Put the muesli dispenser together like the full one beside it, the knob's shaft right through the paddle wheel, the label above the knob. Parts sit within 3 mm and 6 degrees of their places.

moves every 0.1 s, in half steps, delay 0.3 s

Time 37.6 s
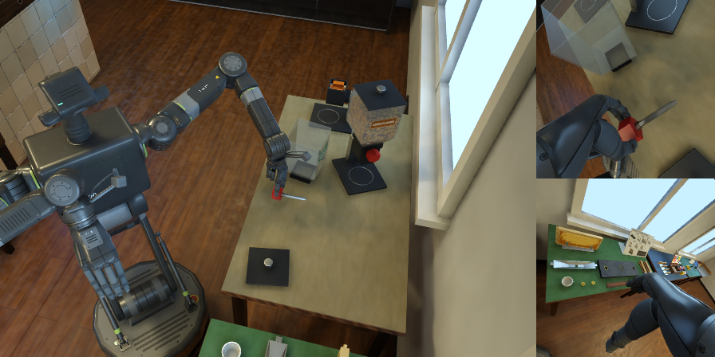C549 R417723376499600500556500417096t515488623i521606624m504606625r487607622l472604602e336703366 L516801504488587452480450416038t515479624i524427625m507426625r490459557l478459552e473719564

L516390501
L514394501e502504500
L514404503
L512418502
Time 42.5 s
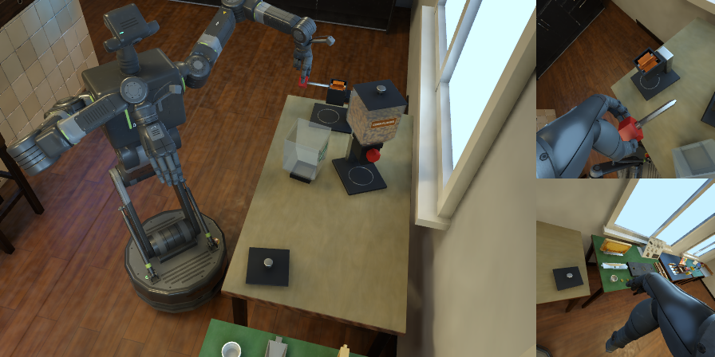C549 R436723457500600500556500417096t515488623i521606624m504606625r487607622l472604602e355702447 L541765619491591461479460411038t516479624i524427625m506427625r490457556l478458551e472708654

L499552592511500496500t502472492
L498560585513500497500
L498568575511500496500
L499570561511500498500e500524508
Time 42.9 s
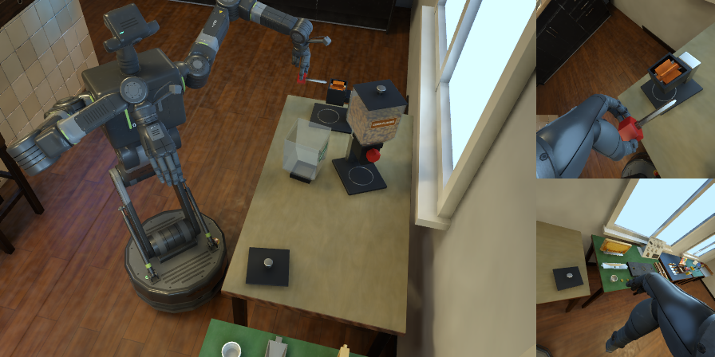C549 R436723457500600500556500417096t515488623i521606624m504606625r487607622l472604602e355703447 L541775638492594467478466409038t516479624i524427625m506427625r490457556l478458551e466708657

L503562546509500498500
L506546528507500497500
L514526513504500499500
L518508500
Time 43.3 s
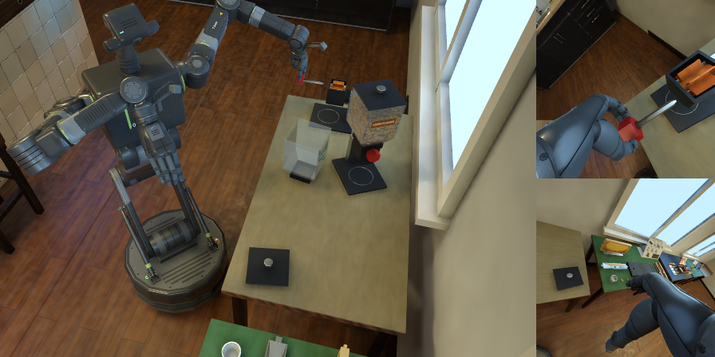C549 R436723457500600500556500417096t515488623i521606624m504606625r487607622l472604602e355702447 L541789653493596473477472407038t516479624i524427625m506427625r490457556l478458551e464712659

L516500493t501472492
hold
hold
hold
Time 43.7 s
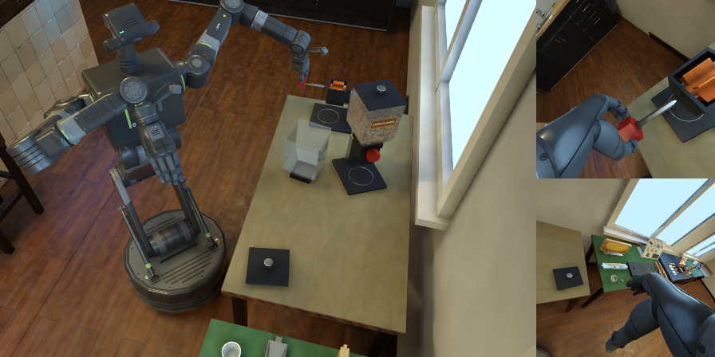C549 R436723457500600500556500417096t515488623i521606624m504606625r487607622l472604602e355702447 L544794656494597475477475406038t515479624i524427625m506427625r490457556l478458551e467714658

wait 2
L502496498
L506496499500500498500
L511496498
L511498498
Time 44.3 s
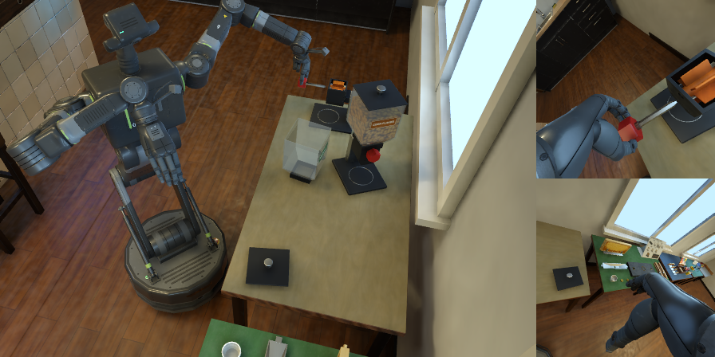C549 R436723457500600500556500417096t515488623i521606624m504606625r487607622l472604602e355702447 L544794656494597476477475406038t515479624i524427625m506427625r490457556l478458551e468715658

L511498496
L511498494
L511496494
L511496494
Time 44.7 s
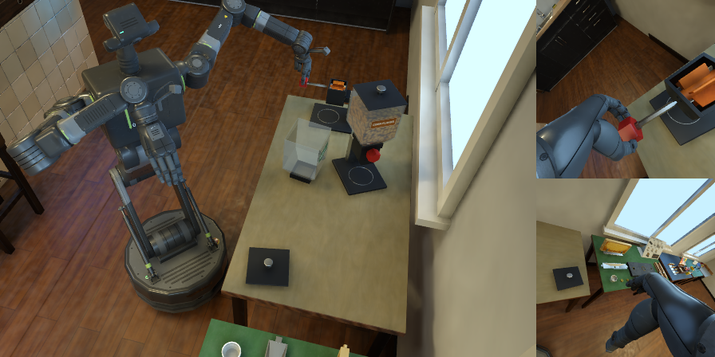C549 R436723457500600500556500417096t515488623i521606624m504606625r487607622l472604602e355702447 L546794656495597476477475406038t515479624i524427625m506427625r490457556l478458551e469715658

L511496494
L511496494
L513496495
L513498495
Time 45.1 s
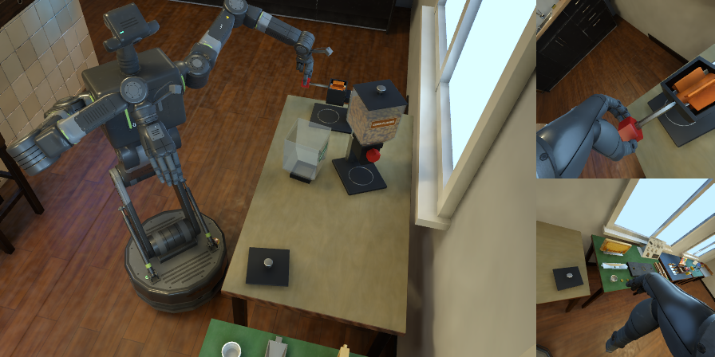C549 R436723457500600500556500417096t515488623i521606624m504606625r487607622l472604602e355702447 L549794656495597476477475406038t515479624i524427625m506427625r490457556l478458551e471716657

L511498494
L511496494
L511496494
L512498492502500498500
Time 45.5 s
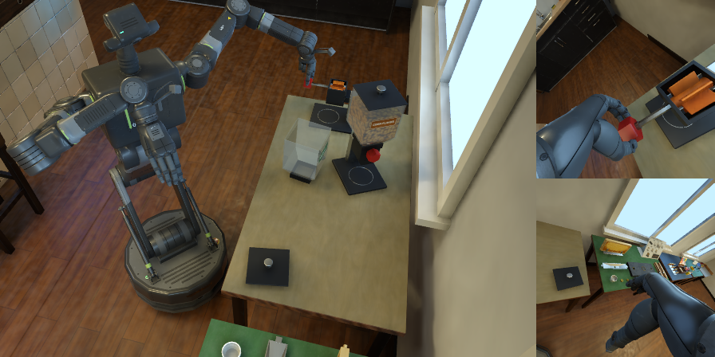C549 R436723457500600500556500417096t515488623i521606624m504606625r487607622l472604602e355702447 L551794655495597475477475406038t515479624i524427625m506427625r490457556l478458551e473716656

L510498492507500497500
L510496492511500496500
L510496490515500495500
L510496490515500495500
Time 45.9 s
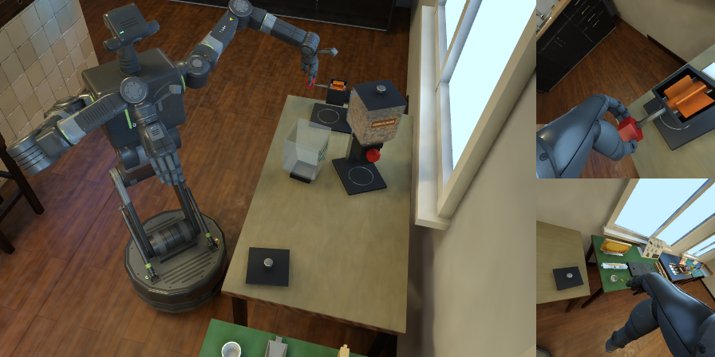C549 R436723457500600500556500417096t515488623i521606624m504606625r487607622l472604602e355702447 L554794655495597476477475406038t515479624i524427625m506427625r490457556l478458551e475717655

L510496490515500495500
L510496492515498497500
L510496490515500497500
L510498490515500497500
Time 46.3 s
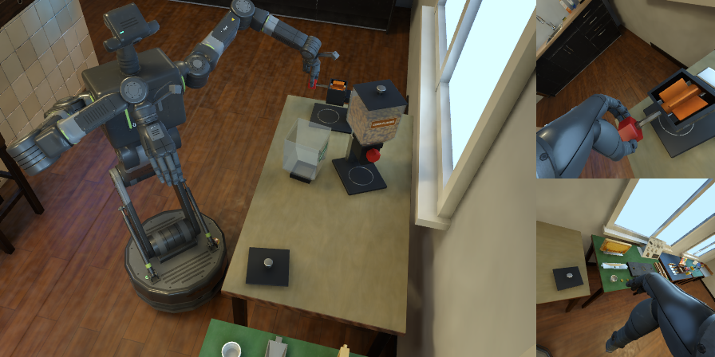C549 R436723457500600500556500417096t515488623i521606624m504606625r487607622l472604602e355702447 L556794654498599484476484404038t515479624i524427625m506427625r490457556l478458551e478716654

L510496490515500495500
L510496490515500495500
L510496490515500497500
L510498492515500497500
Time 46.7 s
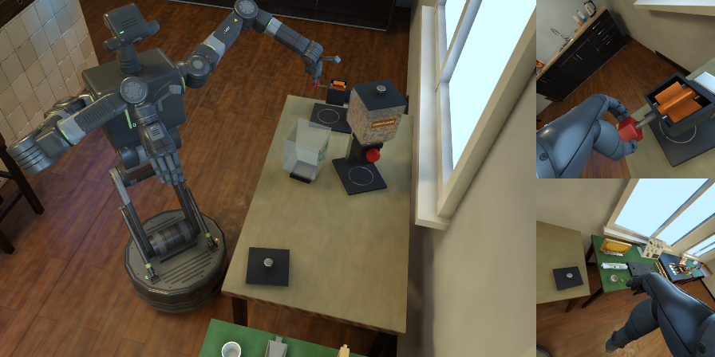C549 R437723457500600500556500417096t515488623i521606624m504606625r487607622l472604602e355702447 L558794653500600494476495403038t514479624i524427625m506427625r490457556l478458551e481716652

L510498492515500497500
L510498490515500495500
L510496490513500497500
L511496494504500499500
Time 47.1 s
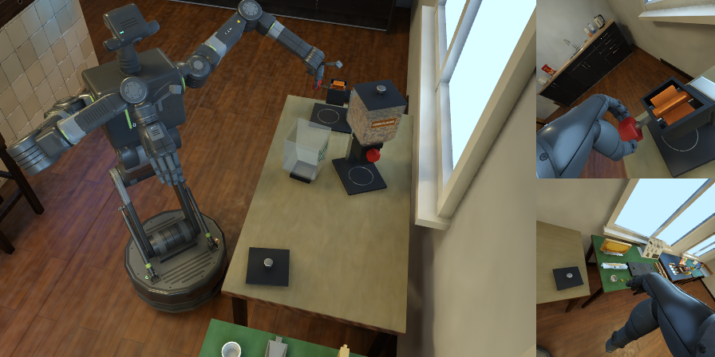C549 R436723457500600500556500417096t515488623i521606624m504606625r487607622l472604602e355702447 L561794652502600505476505403038t514479624i524427625m506427625r490457556l478458551e484716650

L511496498496500501500
L510498500489500502500
L511498498487500503500
L513498499487500503500
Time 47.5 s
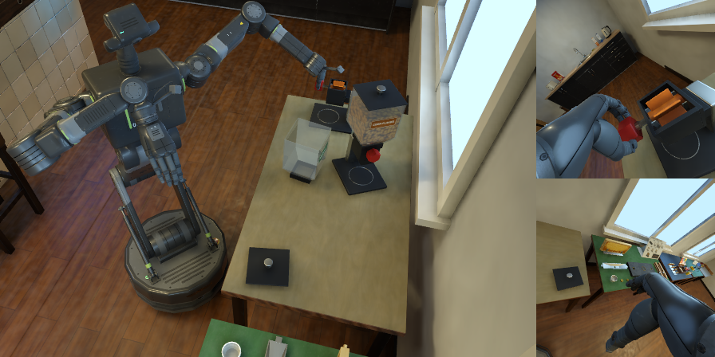C549 R437723457499600500556500417096t515488623i521606624m504606625r487607622l472604602e355702447 L563794651504599512476513404038t514479624i524427625m506427625r490457556l478458551e488717647

L513496499487500503500
L511496496
L509496496496500501500
L507496495498500500500
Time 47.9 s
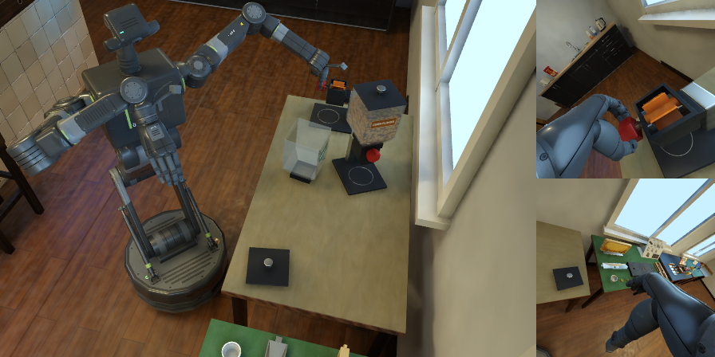C549 R437723457500600500556500417096t515488623i521606624m504606625r487607622l472604602e355702447 L565794651502600504476505403038t514479624i524427625m506427625r490457556l478458551e488718647

hold
hold
hold
hold
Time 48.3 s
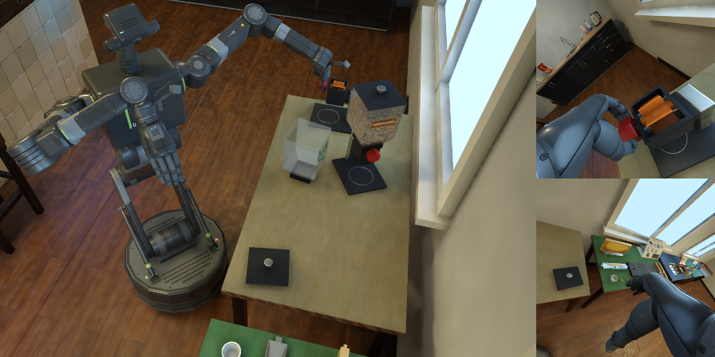C549 R437723457500600500556500417096t515488623i521606624m504606625r487607622l472604602e355702447 L567794650501600500476500403038t514479624i524427625m506427625r490457556l478458551e489719647

Lt502480495i499510498m500510497
Lt501494499i500503499m500503499
Lt500501500i500499500m500499500
Lt500501500i500499500m500499500
Lt500501500i500498500m500498500
L498498498t500502500i500498500m500498500
Lt501502500i500497500m500497500
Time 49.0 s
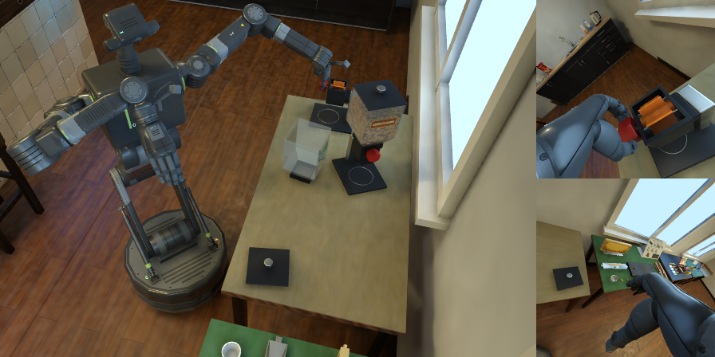C549 R436723457500600500556500417096t515488623i521606624m504606625r487607622l472604602e355702447 L568794651501600500477500403040t514481624i524426625m506426625r490457556l478458551e489719647

Lm500498500
Lt501504500i500497500m500497500r500502503l500502503
L498496498t501507500i500494500m500494500r500503504l500501503
L496492497r500501505l500501503
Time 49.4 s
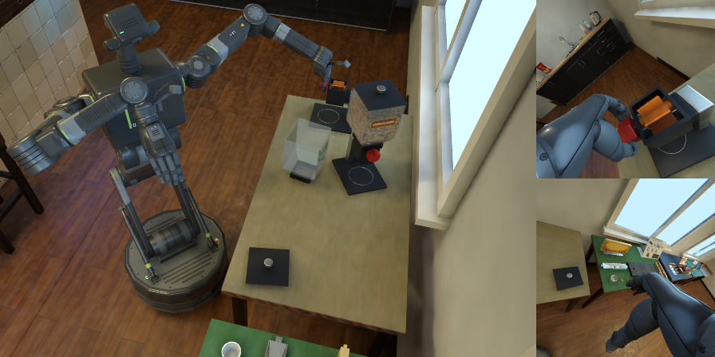C549 R437723457499600500556500417096t515488623i521606624m504606625r487607622l472604602e355702447 L568794650501600500476500403045t514483624i524424625m506423625r490457556l478458551e489719647

L495480497t500504500r500500503l501501505
L492466498t500501500r500500502
L487452495r500500502l501501504
L482450486500504500500r500500502l501501503
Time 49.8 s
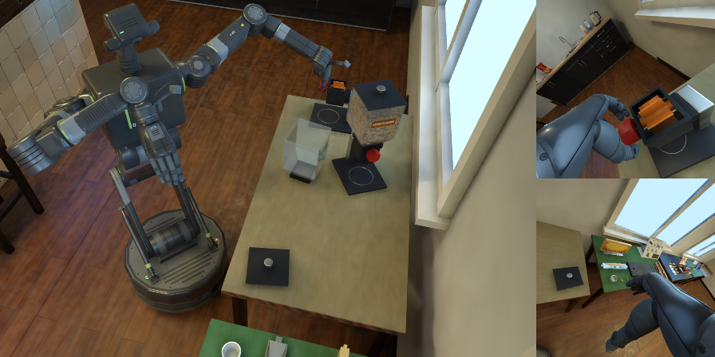C549 R437723457499600500556500417096t515488623i521606624m504606625r487607622l472604602e355702447 L568794650501600500476500403056t515489624i524418625m506418625r490460560l478459554e489719647

L478458467500510500500r500500502l500500502
L474470441500516500500r500500502l500500501
L468474420500520500500r500500502
L465472405500522500500
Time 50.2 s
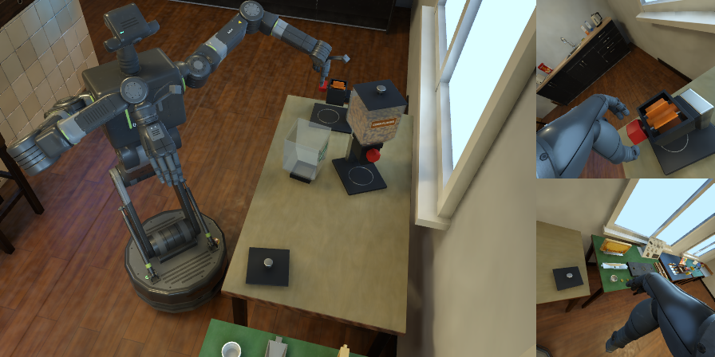C549 R437723457499600500556500417096t515488623i521606624m504606625r487607622l472604602e355702447 L566786650501600500476500403058t515490624i524417625m506417625r490459563l479461558e486716649

L462466400500524500500e493496503
L462460400500526502500e498502502
L463456402500526502500r500501501
L463452404500526502500
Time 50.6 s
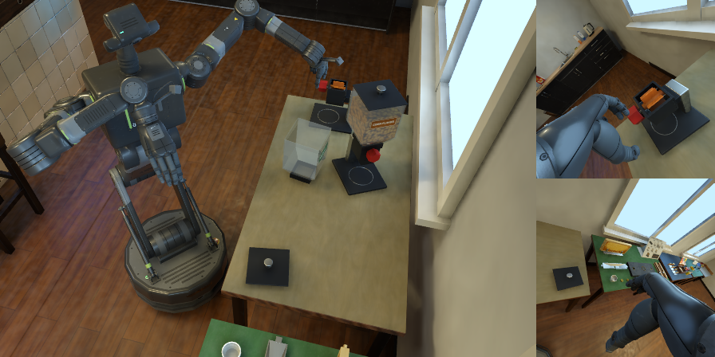C549 R437723457499600500556500417096t515488623i521606624m504606625r487607622l472604602e355702447 L560781636502600500464501407058t515490624i524417625m506417625r490459565l478461559e483713650

L463452404500526500500
L463454404500526500500
L461464402500528500500
L461480402500528502500
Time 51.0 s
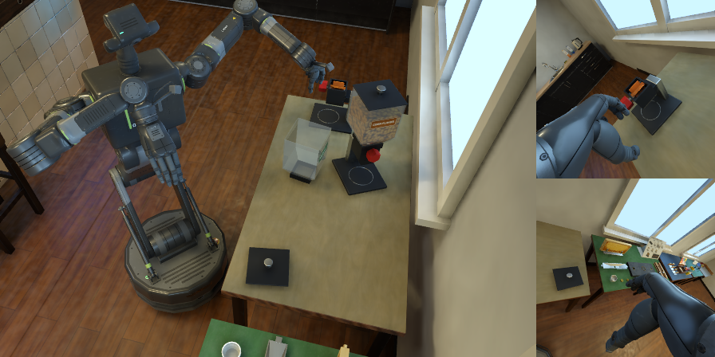C549 R436723457499600500556500417096t515488623i521606624m504606625r487607622l472604602e355703447 L553772617501600500448501414058t515490624i524417625m506417625r490460566l478461559e483713650

L466502411500526502500
L472518427498520502500
L480522449498514500500
L486518468500510500500
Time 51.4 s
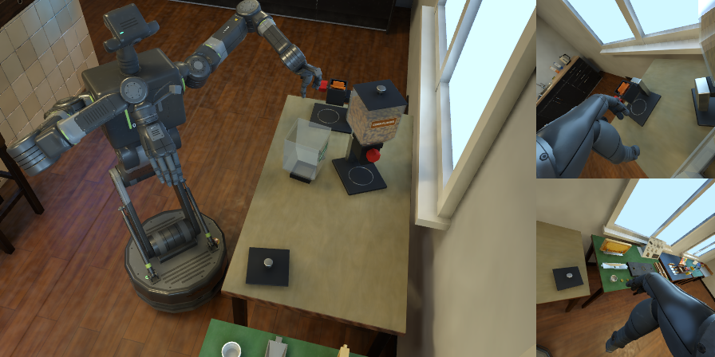C549 R436723457499600500556500417096t515488623i521606624m504606625r487607622l472604602e355702447 L545766598501600500433501426058t515490624i524417625m506417625r490460566l478461559e488715647

L493508484
hold
hold
L498498500
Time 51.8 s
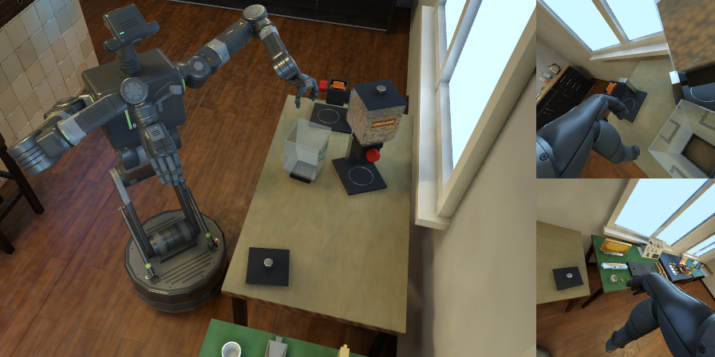C549 R437723457499600500556500417096t515488623i521606624m504606625r487607622l472604602e355702447 L541769587501600500425501433058t515490624i524417625m506417625r490460566l478461559e493718644

hold
B505500500
B517500502
B533500503
L506500489500500500500 B544499504
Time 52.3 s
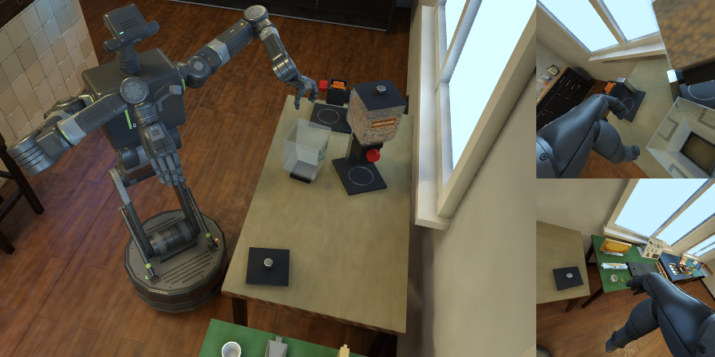C549 R437723457499600500556500417096t515488623i521606624m504606625r487607622l472604602e355702447 L541770586501600500425500434058t515490624i524417625m506417625r490460566l478461559e493718643

B546499503
B541500503
B528500502
hold
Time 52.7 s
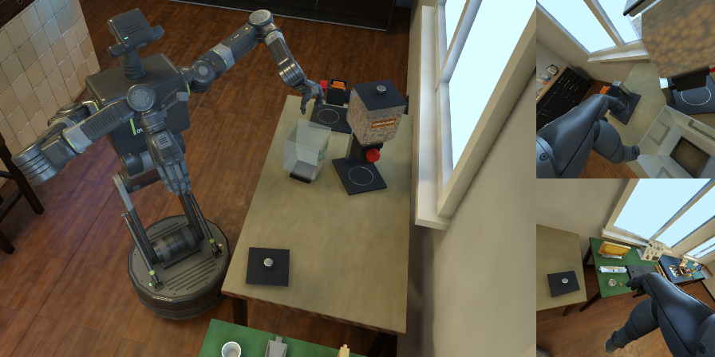C549 R445723446500600500557500418096t515488623i521606624m504606625r487607622l472604602e362703437 L548770577501600499425500433058t515490624i524417625m506417625r490460566l478461559e499719634

hold
hold
hold
hold
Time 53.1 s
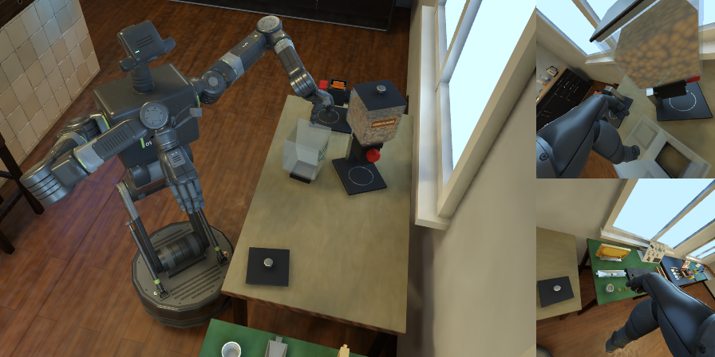C549 R452723437499600501557501418096t515488623i521606624m504606625r487607622l472604602e369702427 L555770568501600500426500433058t515490624i524417625m506417625r490460566l478461559e504717626

hold
hold
hold
hold
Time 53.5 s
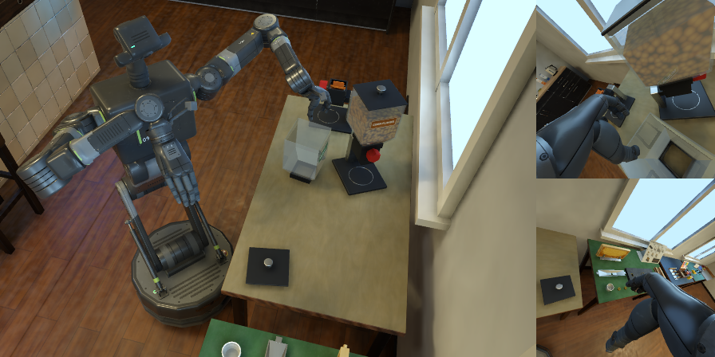C549 R450723439500600500557500418096t515488623i521606624m504606625r487607622l472604602e369702428 L553770570501600499426500433058t515490624i524417625m506417625r490460566l478461559e504718626

hold
hold
Li500499500
Lt500503500i500495501m500498500r500500502
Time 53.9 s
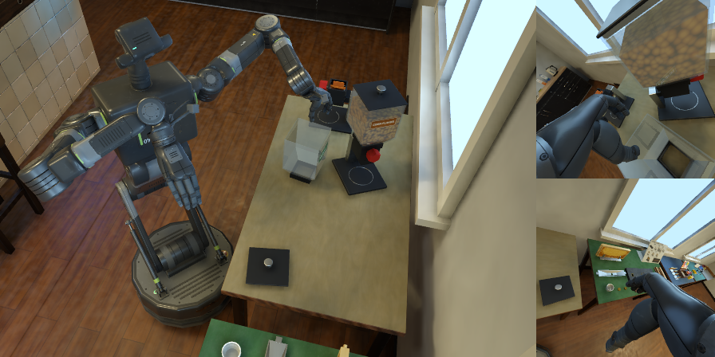C549 R451723438499600500557500418096t515488623i521606624m504606625r487607622l472604602e369703427 L553770569501600499426500433058t515490624i524417625m506417625r490460566l478461559e504718626

Lt500511501i499489501m499491501r500500518l501503508
Lt500518500i498482500m499483501r498486543l500497531
Lt500519498i498483498m498480500r496450553l496470547
Li498489498r497435537l492439536
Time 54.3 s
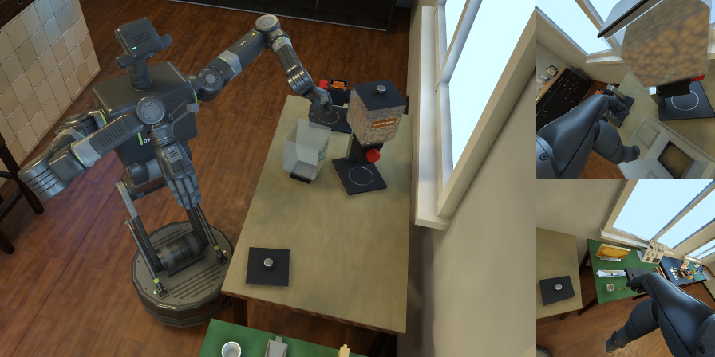C549 R451723439499600500557500418096t515488623i521606624m504606625r487607622l472604602e369702427 L553770569501600499426500433062t515491624i524414626m506416625r490460567l478461559e504718626

Lr500452514l492443515
Lr501479499l495461496
Lr501490498l500485494
hold
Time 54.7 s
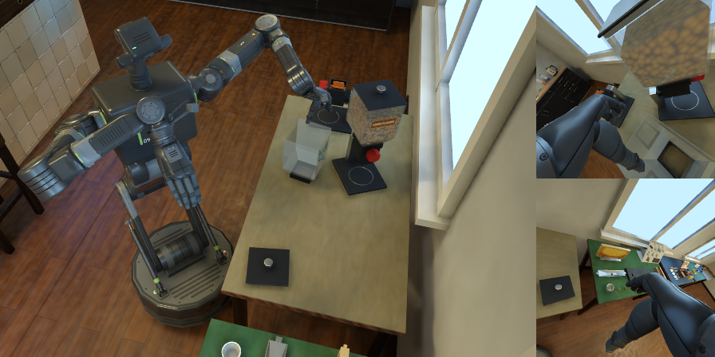C549 R450723439499600500557500418096t515488623i521606624m504606625r487607622l472604602e369702427 L553770569501600499426500433096t515511623i521397625m504395625r486409624l473421610e504718626

Lt500496501i500501500m500501500r500499499l502498499
L498498500500504500500t500488502i500506501m500507500r500509500l501504502
L498498500500510498500t500483501i500512501m500512500r500512500l501508504
L496500499498518498500t500486501i500514501m500512500r500512500
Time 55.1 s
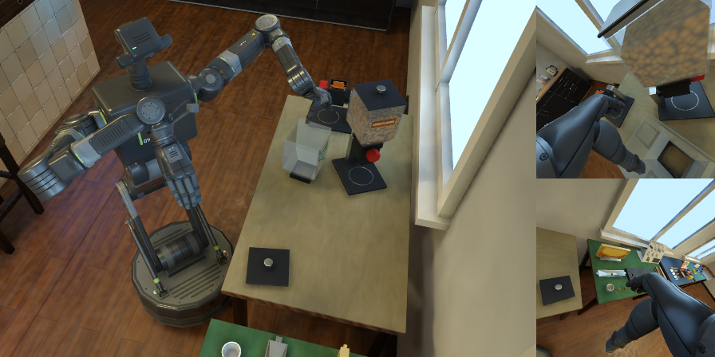C549 R451723439499600500557500418096t515488623i521606624m504606625r487607622l472604602e369702427 L553770569501600499426500433096t515512623i521395624m504394625r488394622l472396603e504718626

L496500499496526497500t500489500i500512500m500512500r500511500l500506503
L496502501497534495500t500489500i500511500m500512500r500512500l500507503
L495502503497538495500t500487500i500511500m500512500r500512500l500508503
L495502503497540495500t500488500i500511500m500512500r500512500l500511502
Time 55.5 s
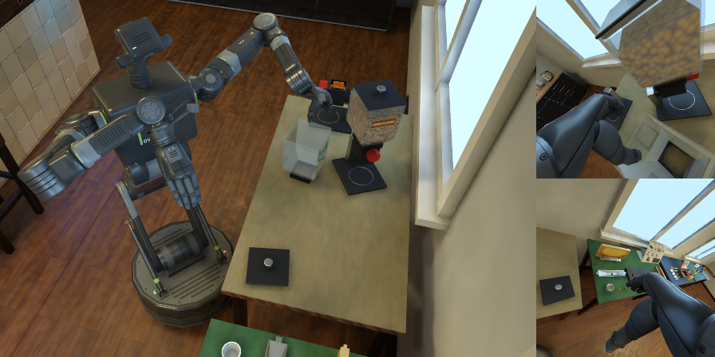C549 R451723439499600500557500418096t515488623i521606624m504606625r487607622l472604602e369702427 L553770569502600498420501439073t515496625i521408626m504406625r488407622l473403606e502717627

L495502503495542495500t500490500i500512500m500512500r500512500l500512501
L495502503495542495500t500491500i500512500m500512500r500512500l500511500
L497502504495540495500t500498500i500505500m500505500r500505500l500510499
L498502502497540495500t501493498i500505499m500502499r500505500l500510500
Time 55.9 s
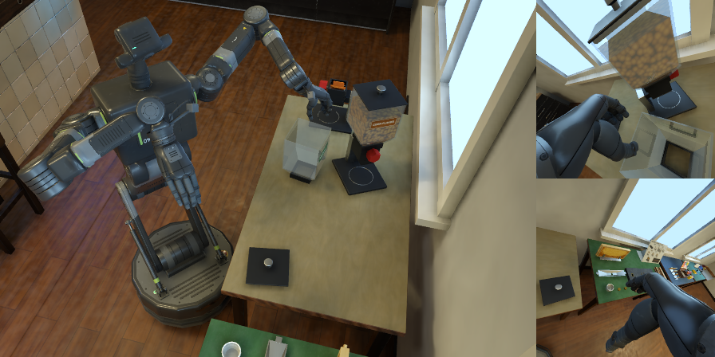C549 R450723439499600500557500418096t515488623i521606624m504606625r487607622l472604602e369702427 L553771570504600496408502462046t515482625i521422626m504421625r488422622l473415610e494713632

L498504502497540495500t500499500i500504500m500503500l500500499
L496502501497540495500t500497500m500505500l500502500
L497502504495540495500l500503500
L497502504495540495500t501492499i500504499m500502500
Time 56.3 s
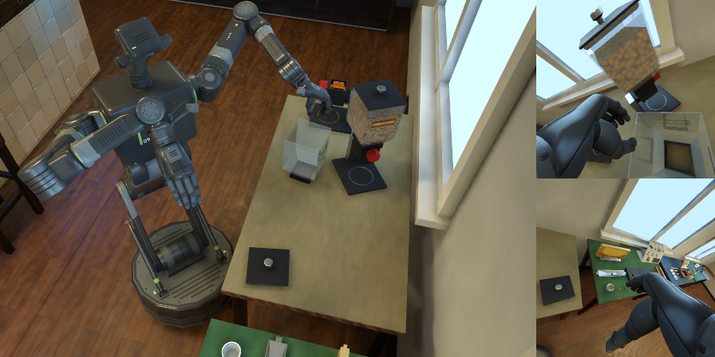C549 R450723439500600500557500418096t515488623i521606624m504606625r487607622l472604602e369702427 L553772571505599492401504489030t515475624i521431625m504429625r488431622l472428609e484712637

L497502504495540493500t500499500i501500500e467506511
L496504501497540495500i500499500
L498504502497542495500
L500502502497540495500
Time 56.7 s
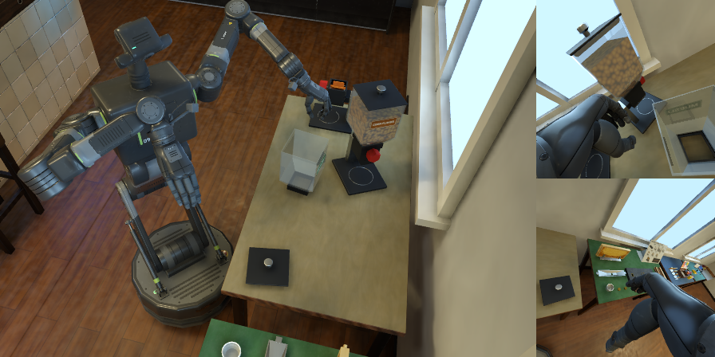C549 R450723439500600500557500418096t515488623i521606624m504606625r487607622l472604602e369702427 L552773572506599487402508516022t515471624i521435625m504433625r488433622l472431609e475711640

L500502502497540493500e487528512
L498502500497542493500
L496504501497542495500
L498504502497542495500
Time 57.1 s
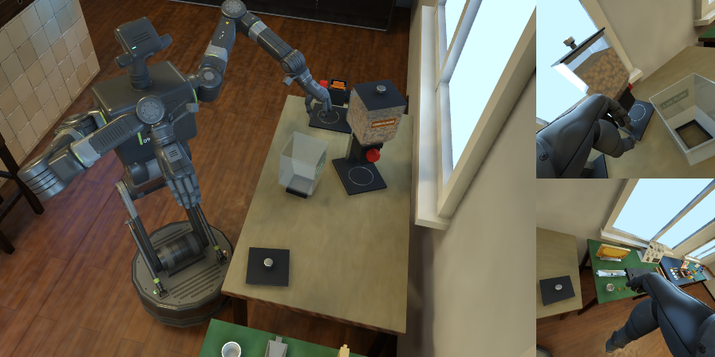C549 R450723439500600500557500418096t515488623i521606624m504606625r487607622l472604602e369702427 L552774572505598483410512542024t515473624i521433625m504433625r488433622l472431609e471712642

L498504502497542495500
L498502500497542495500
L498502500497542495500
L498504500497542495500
